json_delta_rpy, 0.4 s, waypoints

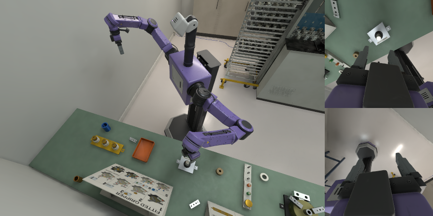R 451 -374 390, 0 0 -100, 0 -100 0, 94. L 283 526 198, 0 0 -100, 9 -100 0, 58. Base. Camera 460 731 1021, -15 -57 -81, -94 34 -7

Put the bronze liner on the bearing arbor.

{"right": {"position": {"x": -0.2, "y": -0.2, "z": 0.1}}, "left": {"position": {"x": -0.3, "y": -0.1, "z": -0.2}, "rotation": {"roll": 0.0, "pitch": 0.0, "yaw": -0.1}}, "base": {"forward": 16.9, "left": 0.0, "turn_left": -0.3}}
